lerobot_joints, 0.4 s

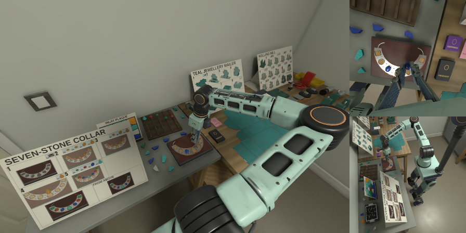R joints 93 76 84 119 -81 75 0, 385 -244 928, 4 0 -100, 40 -91 1, 17. Torso joints 415. Base. Head -29 43. Camera -8 95 1557, 64 -35 -68, -48 -88 0
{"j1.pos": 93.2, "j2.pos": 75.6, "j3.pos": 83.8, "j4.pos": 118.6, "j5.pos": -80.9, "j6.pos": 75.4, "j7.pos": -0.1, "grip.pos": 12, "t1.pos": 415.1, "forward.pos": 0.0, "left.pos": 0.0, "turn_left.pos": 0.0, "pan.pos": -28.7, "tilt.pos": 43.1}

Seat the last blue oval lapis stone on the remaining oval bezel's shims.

{"j1.pos": 97.6, "j2.pos": 76.3, "j3.pos": 83.2, "j4.pos": 121.9, "j5.pos": -81.8, "j6.pos": 75.1, "j7.pos": -3.6, "grip.pos": 12, "t1.pos": 415.9, "forward.pos": -0.1, "left.pos": 0.0, "turn_left.pos": 0.0, "pan.pos": -28.7, "tilt.pos": 43.1}
